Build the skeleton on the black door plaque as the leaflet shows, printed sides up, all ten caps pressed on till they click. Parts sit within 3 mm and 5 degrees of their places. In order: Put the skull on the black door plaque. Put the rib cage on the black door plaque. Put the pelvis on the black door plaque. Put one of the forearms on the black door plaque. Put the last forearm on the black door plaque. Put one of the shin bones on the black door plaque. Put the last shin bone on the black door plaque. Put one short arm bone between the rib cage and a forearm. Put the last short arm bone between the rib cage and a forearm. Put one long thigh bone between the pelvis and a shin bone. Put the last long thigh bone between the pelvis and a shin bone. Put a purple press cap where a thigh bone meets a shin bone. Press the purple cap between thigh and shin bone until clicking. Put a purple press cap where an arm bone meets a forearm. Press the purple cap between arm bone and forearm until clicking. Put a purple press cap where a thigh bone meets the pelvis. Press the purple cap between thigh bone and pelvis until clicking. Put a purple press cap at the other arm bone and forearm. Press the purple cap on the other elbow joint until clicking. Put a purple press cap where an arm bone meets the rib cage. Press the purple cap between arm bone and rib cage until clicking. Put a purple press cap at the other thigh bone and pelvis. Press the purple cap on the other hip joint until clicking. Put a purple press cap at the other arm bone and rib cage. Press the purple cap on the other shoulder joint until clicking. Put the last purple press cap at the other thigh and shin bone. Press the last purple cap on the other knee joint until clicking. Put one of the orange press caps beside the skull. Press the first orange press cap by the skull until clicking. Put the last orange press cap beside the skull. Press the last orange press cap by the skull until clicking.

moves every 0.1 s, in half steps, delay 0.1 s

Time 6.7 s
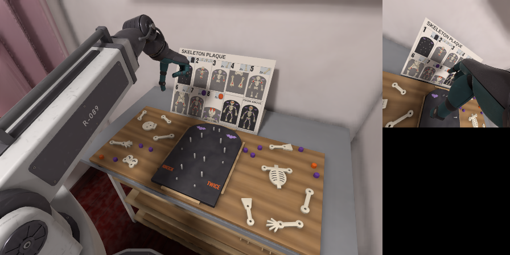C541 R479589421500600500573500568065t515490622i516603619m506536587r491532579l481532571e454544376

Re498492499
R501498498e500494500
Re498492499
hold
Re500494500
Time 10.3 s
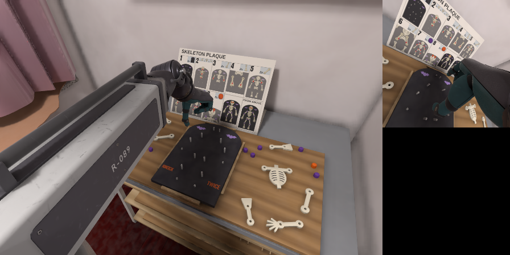C541 R494611396501600500568500574048t515502622i515592621m506536587r491532579l481532571e473556348

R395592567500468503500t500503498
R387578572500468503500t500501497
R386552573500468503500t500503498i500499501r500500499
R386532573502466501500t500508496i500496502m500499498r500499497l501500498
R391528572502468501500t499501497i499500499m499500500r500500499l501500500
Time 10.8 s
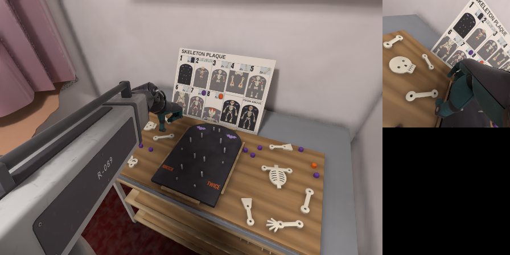C541 R466631414500600500545500589036t515510615i515585616m506536587r491532578l481532571e457575362

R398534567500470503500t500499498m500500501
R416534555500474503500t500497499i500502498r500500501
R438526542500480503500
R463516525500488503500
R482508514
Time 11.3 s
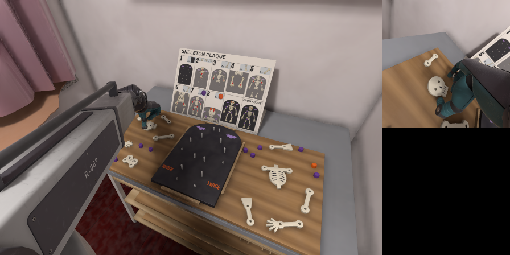C541 R444640429500600499523501597035t515510613i515585614m506536587r491531578l482532570e442582376

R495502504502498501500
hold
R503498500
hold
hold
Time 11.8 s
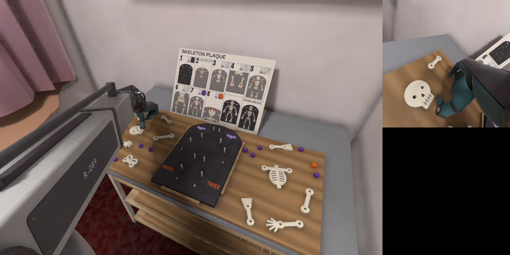C541 R442640430500600500522500598035t515510613i515585614m506536587r491531578l482532571e441584377

hold
R500478500
R497460498
R492462494500502500500
R485480490500504500500
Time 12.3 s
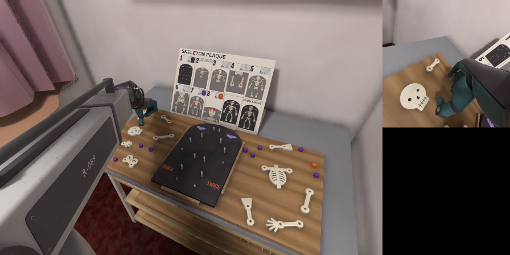C541 R441635429500600500522500598035t515510613i515585614m506536587r491531578l482532571e441580377

R478500486500504500500
R474516484500504500500
R474524484500504500500
R479524488500504500500
R487518493
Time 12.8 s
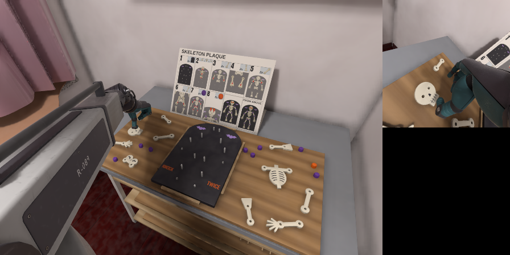C541 R435637426500600500526500597035t515510613i515585614m506536587r491531578l482532571e435580374

R495510497499502502500
hold
hold
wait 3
R501480498500502500500
R498464499500504500500
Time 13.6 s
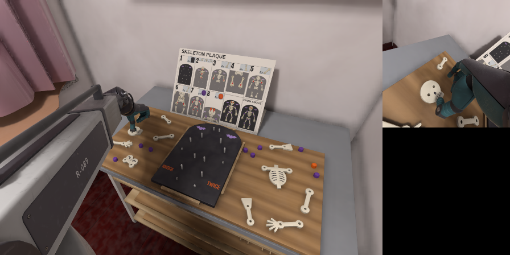C541 R433639425500600500527500596035t515510613i515585614m506536587r491531578l482532571e433583373

R494466495500510500500
R490484493500516500500
R484502491500522500500
R481518492500526500500
R484526491500524500500
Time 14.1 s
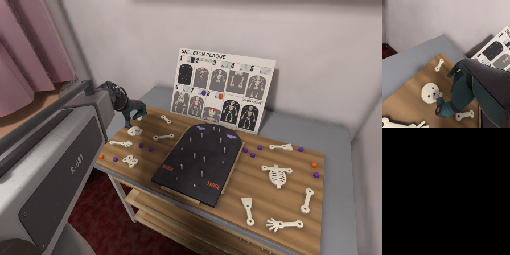C541 R431634424500600500538500593035t515510613i515585614m506536587r491531578l482532571e428578372

R487526491500520500500
R492518494500512500500
R497510498500506500500
hold
hold
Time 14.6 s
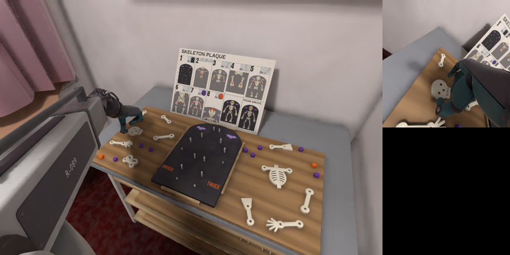C541 R427640422500600500552500586035t515510613i515585614m506536587r491531578l482532571e422583372

hold
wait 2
R501510498
R501520498
R501526498
R503524500
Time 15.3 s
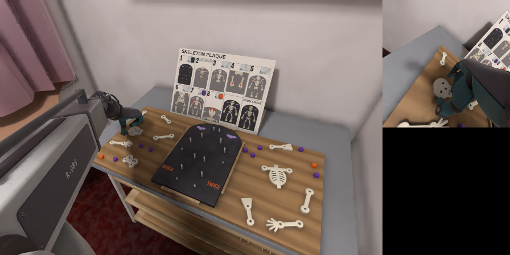C541 R427642422500600500552500586035t515510613i515585614m506536587r491531578l482532571e421585372

R502518501
R502512501
R503508500
hold
R503504500500502500500
hold
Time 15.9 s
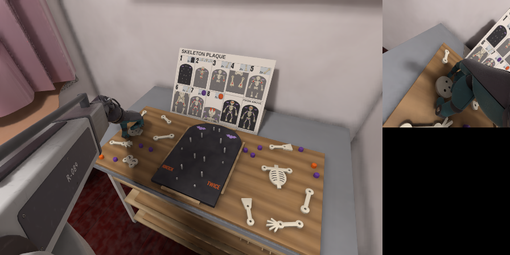C541 R427646422500600500552500586035t515510612i515585614m506536587r491531578l482532571e421588373

hold
R503508500t500502498i499498498
R503510500t501506495i500495493
R503512500i501495493
R503510500500500500500t501505496i501494494
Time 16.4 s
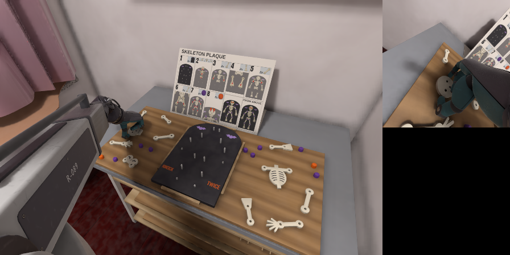C541 R427647422500600500552500585030t515514609i515582609m506536587r491531578l482532571e421589373

R503506500t500501500i500499500
Rt500501501i500497501m500500498r500500498l501500499
Rt500501501i500496501m500498496r500499496l501499497
Rt501503500i501496499m500498496l501499496
Rm500498496r500499496l501499496
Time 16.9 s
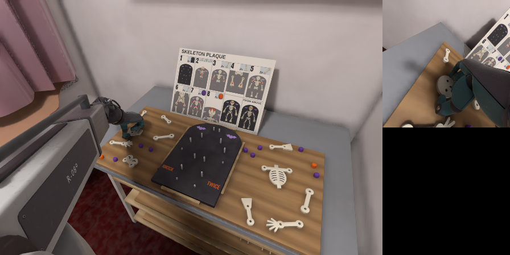C541 R427647422500600500552500585028t515515607i516580608m506535585r492531576l482531568e421590373

Rm500498496r500499496l501500497
hold
Rt500503500m500499497r500499496l501500498
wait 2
R503496500m500501498r500500497l501500499
R503488500
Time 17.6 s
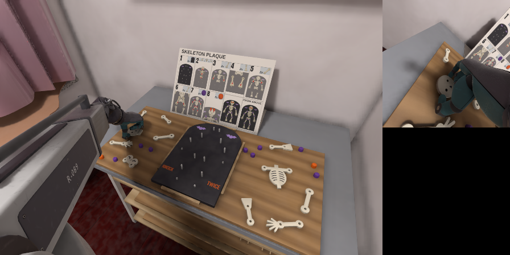C541 R427647422500600500552500585026t516515607i516580607m506533579r492529571l483531563e421590373

R503478500
R503470500
R507460500500502500500
R514454500500506500500
R532462496500516500500
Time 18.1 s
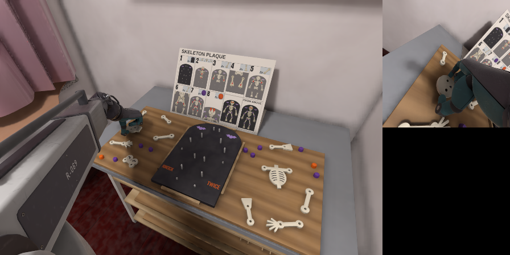C541 R428641422500600500552500585026t516516607i516580607m506534577r492529569l483531562e421584372

R553474494500530500500
R582486492500544500500
R602494492500556500500
R614498488501562498500
R620498487500566497500
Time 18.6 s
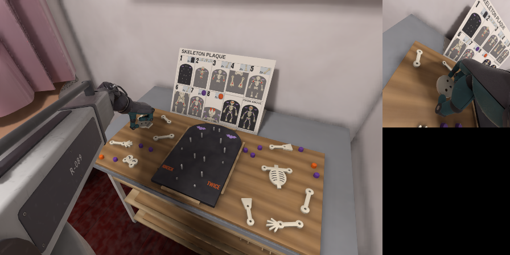C541 R444635420499600500576500565026t516516607i516580607m506534577r492529569l483531562e429579375

R621498489498568499500
R621500489498568499500
R621500489500566497500
R621500489500566497500
R624500488498568499500
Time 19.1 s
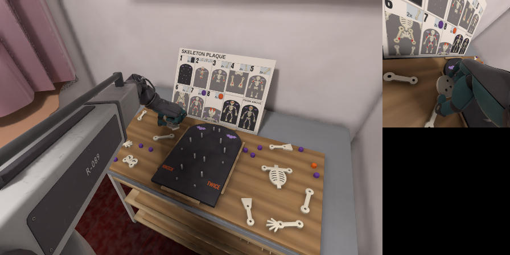C541 R478635416500600500600500505026t516516607i516580607m506534577r492529569l483531562e452580388

R623500487498568499500
R620502487498566499500
R611502489500562497500
R592512492500550497500
R571520494500538500500
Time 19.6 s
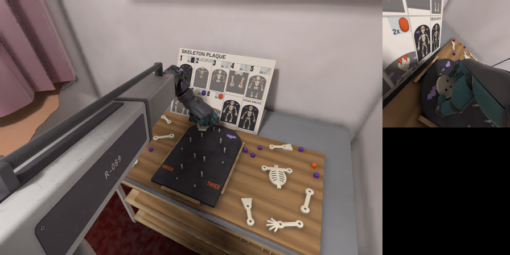C541 R505635413500600500588500453026t516516607i516580607m506534577r492529569l483531562e475580399

R542518496500524500500
R522510496500512500500
R508504499
Rt501503499i500497499
hold
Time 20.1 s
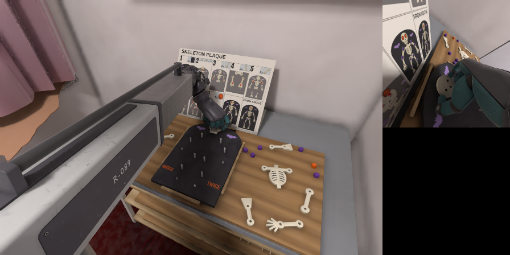C541 R516639412500600500577500436026t516516607i516580607m506534577r492529569l483531562e486583403

hold
hold
hold
R500500500
hold
hold
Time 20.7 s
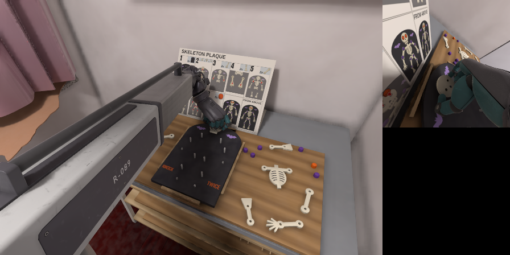C541 R515639412500600500577500437026t517516607i516580607m506534577r492529569l483531562e486584403

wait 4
R503500500497500505500
R503500500494500508500
R504502501
R503504500
R503504500
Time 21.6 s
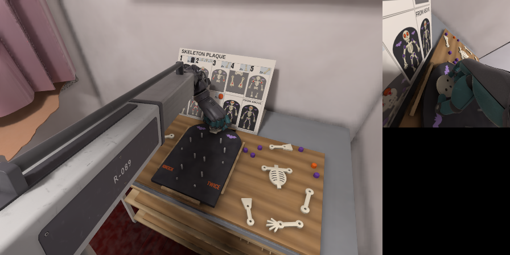C541 R515639412497600498577501437026t517516607i516580607m506534577r492529569l483531562e487584405

R501504498
R503506500
R502508501
R502508501
R501506498
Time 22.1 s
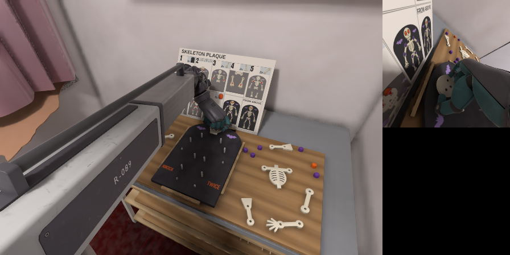C541 R516640413497600498577501437026t517516607i516580607m506534577r492529569l483531562e487585405

R501504498
hold
Rt499502499
hold
hold
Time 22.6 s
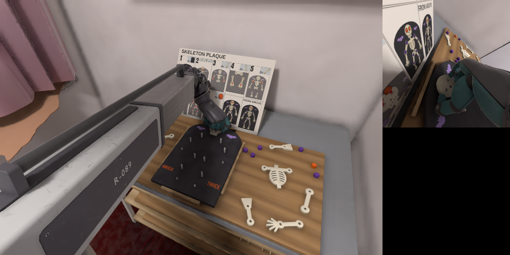C541 R515642413497600498577501437026t516516607i516581607m506534577r492529569l483531562e487586405

hold
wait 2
R501506498
R501510498
R503510500
R503506500
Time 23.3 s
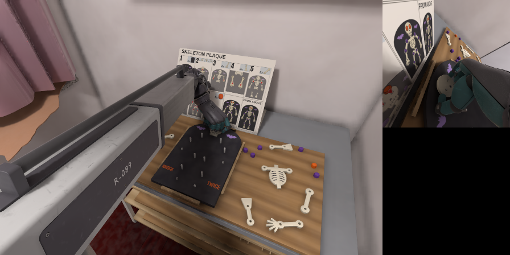C541 R515643412497600498577501437026t516517607i516581607m506534577r492529569l483531562e487587405

hold
R501500498
hold
hold
Rt499501500i500498500r500500499
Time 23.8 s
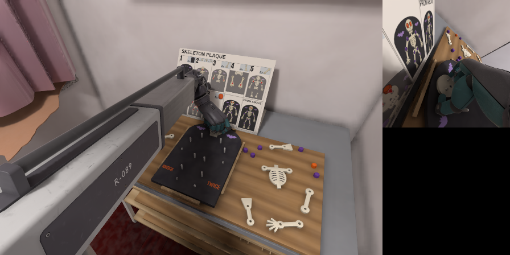C541 R516644412497600498577501437026t516517607i516581607m506534577r492529569l483531562e487588405

Rt499500500i500499500r500500499l500500499
Rt500499500i500501501r499500500l499500500
Rt500498501i500501502r499500500l500500501
Ri499501503r500500501l501500501
Rt499498501i499502503r501500500l501500500
Rt499496504i499505506
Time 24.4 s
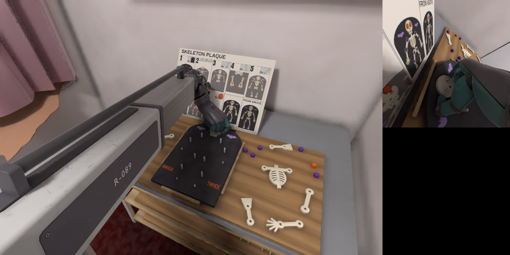C541 R516643412497600498577501437028t516514608i516581609m506534577r492529570l482530562e487587405

Ri499506506
Ri500507506
R501508498500500503500i500508504
hold
Ri499509501
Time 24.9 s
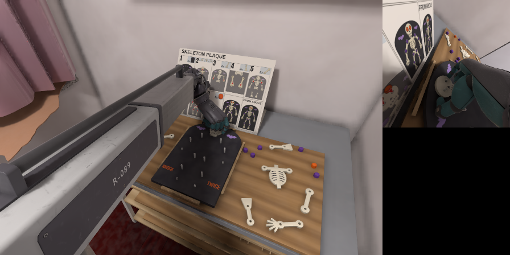C541 R515642413498600497578500437032t515511612i516582615m506534577r492529570l483530562e487587405

R504510498i499509500
Ri499510500
R504508498i499510500
R503504500i499509499
R503502500
R503500500i500503499
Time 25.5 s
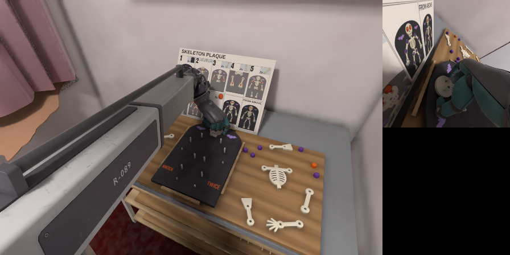C541 R515642413497600497578500437036t515511612i515590615m506534577r492529570l483530562e487587405

R501496498i500500499
Rt500500501i501495500m500500502r499500501l500500502
Ri501493499m500501505r499501503l500501504
R503500500m500502507l500501505
Ri500496500m500502506r500501503l500501504
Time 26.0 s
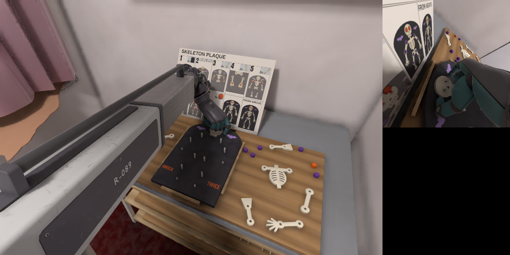C541 R515642412496600498577501437036t515511613i515588614m506534579r492530571l482531563e487586405

Ri500498500m500502505r500501503l500501504
Rr500501503
R503496500r500501503
R503488500t500500499l500501502
R501480498l500501502
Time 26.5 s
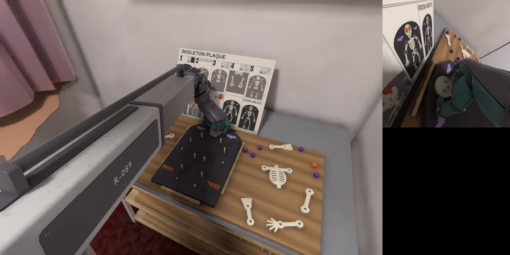C541 R515641412496600498577501437035t515511613i515584613m506536586r492531577l482532568e487586405

R501472498
R504468498t500499501i500501501
R506470495500498500500
R516478482500496500500
R530486465500492500500
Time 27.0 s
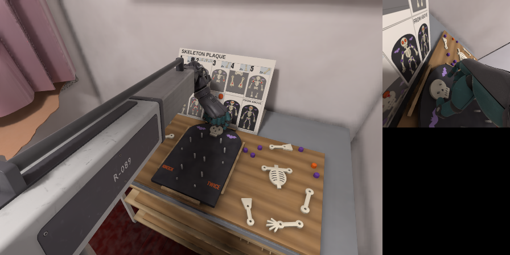C541 R516634412496600498578501437036t515510613i515585614m506536586r492532578l482533570e487580404

R549492442501486498500
R564496421501480498500
R578496406501476498500
R583498397501474498500
R586500394501474498500
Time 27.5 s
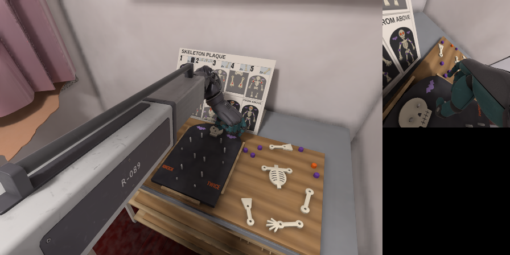C541 R529632396497600498586501449036t515510613i515585614m506536586r492532578l482533570e496577384

R586500394501474498500
R586508397502474497500
R582524399502476497500
R571534411501480498500
R557532430501484498500
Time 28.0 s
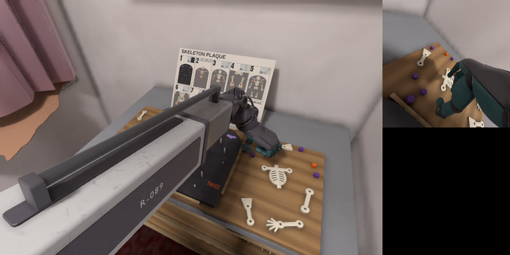C541 R551635368499600499596501470036t515510613i515585614m506536586r492532578l482533570e511578353

R541524453500488497500
R523514475500494497500
R510508490
R505504496
R503502500500500500500
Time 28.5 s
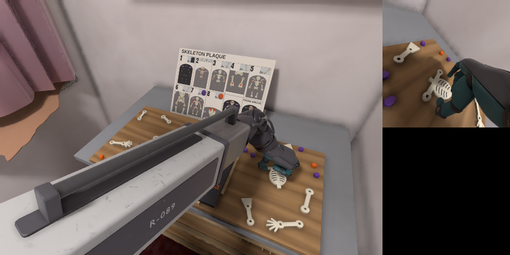C541 R560640357500600500598500479036t515510613i515585614m506537587r492532578l482533570e517583341

hold
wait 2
R505504503
R508508506502498501500
R508514503
R503518500
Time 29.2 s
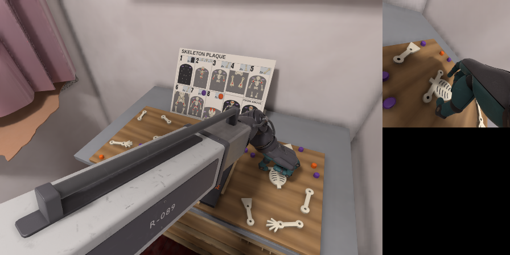C541 R561641358500600500598500480036t515510613i515585614m506537587r492532578l482533570e518584341

R500518500
R502518501
R503516500
R501514498
hold
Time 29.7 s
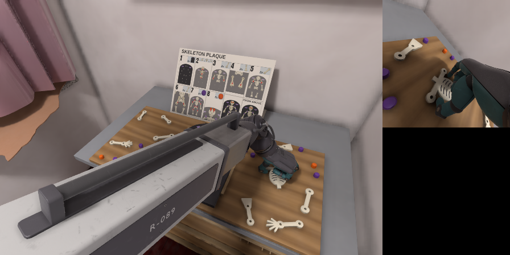C541 R561645358500600500598500480036t515510613i515585614m506537587r492532578l482533570e519587341

hold
hold
R502508501t500504495i500496495
R502510501t500506494i500495493
R503512500t501506495i501494493
R501508498t501505497i501494495
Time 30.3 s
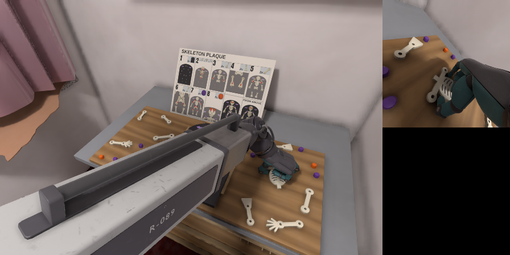C541 R561647358500600500598500480031t515514609i515583610m506537587r492532578l482533570e519589341

R500504500t501505498i501495498
Rt500501500i500498500
Rt500502500i501496500m500499498r500499497l501499499
Rm500498496r500499496l501499497
Rm500498496r500499496l501499496
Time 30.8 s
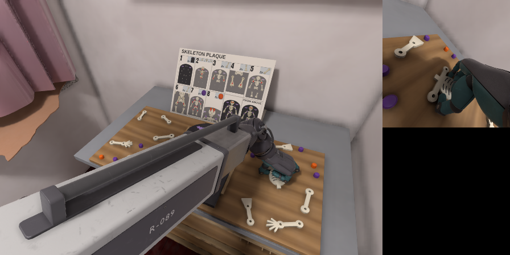C541 R561648358500600500598500480026t516517607i516580606m506536585r492531576l482532569e518589341

Ri500496500m500498496r500499496l501499496
Rm500498496r500499496l501500497
Rm500499496r500499496l501500497
R503502500500500500500
Rm500500497r500500497
hold
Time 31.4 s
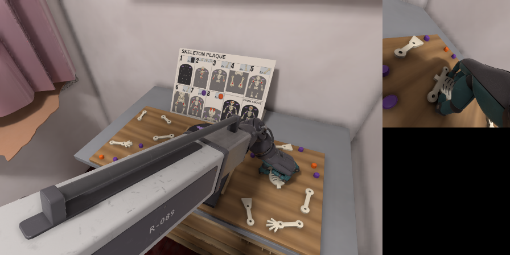C541 R561648358500600500598500480025t516517607i516580607m507533578r492530570l483531563e518589341

R500496500
R500488500
R503478500
R503470500
R499460502
R491454506500502500500
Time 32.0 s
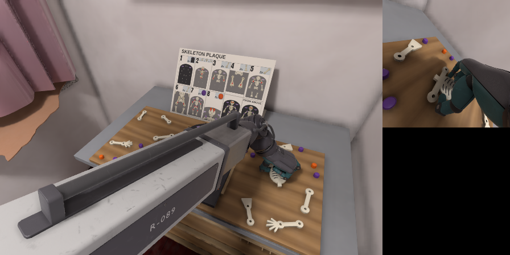C541 R561644358500600500598500480025t516517607i516580607m507533577r492530570l483531562e518586341

R476462520500504500500
R458476531500506500500
R435486547500510500500
R416492558500512500500
R405496567500514500500
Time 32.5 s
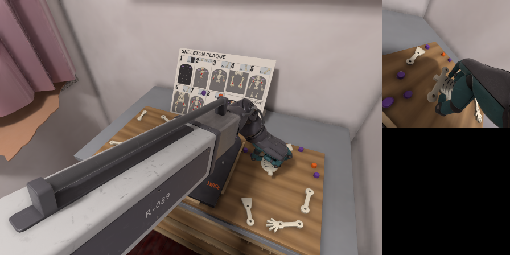C541 R552635364500600501597500476025t516517607i516580607m507533577r492530570l483531562e510579347

R400498571499514502500
R397500571499516502500
R398502570499516502500
R401502569500514503500
R409502565500512503500
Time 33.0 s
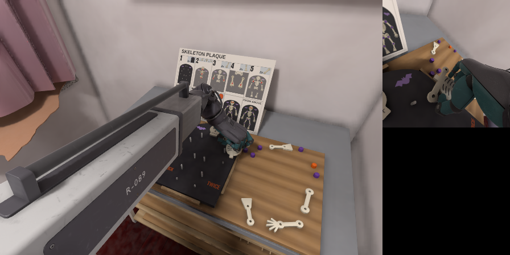C541 R523635384501600500592499461025t516517607i516580607m507533577r492530570l483531562e485579370

R424504554502512501500
R444506541502508501500
R468506524500504503500
R485506511499502502500
R495504504
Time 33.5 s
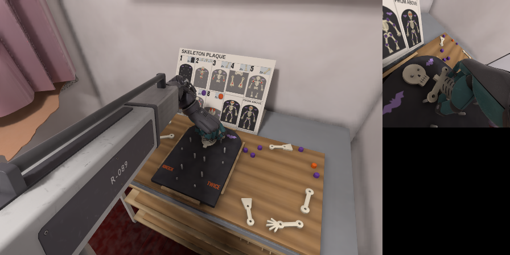C541 R507636395501600500589499455025t516517607i516580607m507533577r492530570l483531562e475580380

hold
R503500500500500503500
R503500500
hold
hold
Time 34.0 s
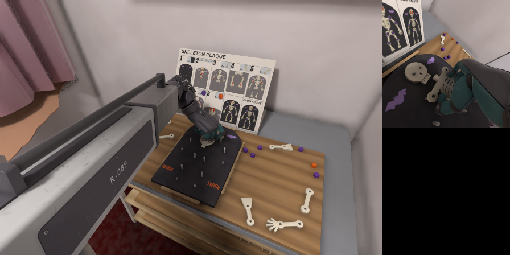C541 R507636395500600500589500454025t516517607i516580607m507533577r492530570l483531562e475580381

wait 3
R503502500498500499500
R504506501
R503506500498498499500
R503506500
hold
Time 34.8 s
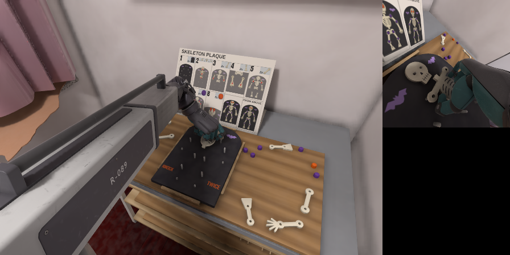C541 R507637395501600499589499455025t516517607i516580607m507533577r492530570l483531562e475581381

R503506500
R501506498
R501508498
R503508500
R503506500
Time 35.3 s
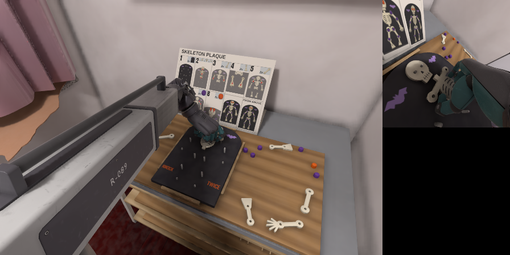C541 R507639395501600499589499455025t516517607i516580607m507533577r492530570l483531562e475583381

R502504501
hold
hold
hold
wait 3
R501506498
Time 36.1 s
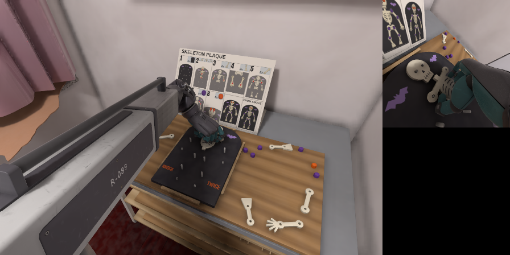C541 R507640395501600499589499455025t516517607i516580607m507533577r492530570l483531562e475584381

R501512498t499503500i501496499
R503516500
R503516500
R503512500
R503506500
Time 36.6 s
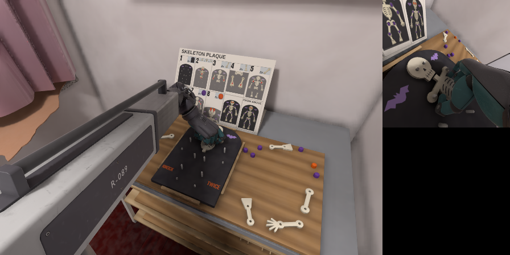C541 R507643395501600499589499455025t516517607i516579607m507533577r492530570l483531562e475586381

hold
hold
hold
Rt500502500i500498500
Rt500501500i500501500r501500500
Rt500499500i500501501r500500501
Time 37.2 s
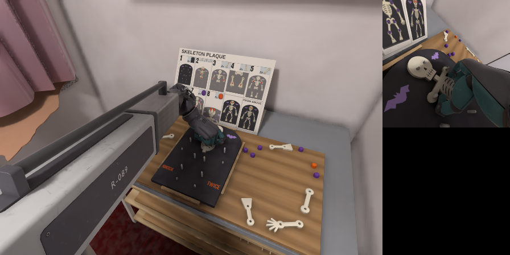C541 R507644395501600499589499455025t515516607i516580607m507533577r492530570l483531562e475587381

Rt500498501i500501502r499500500
Rt499498501i499501503r499500500
Rt499497502i499501503
Rt499495504i500503505r500500499
R500502500t499495504i500504505
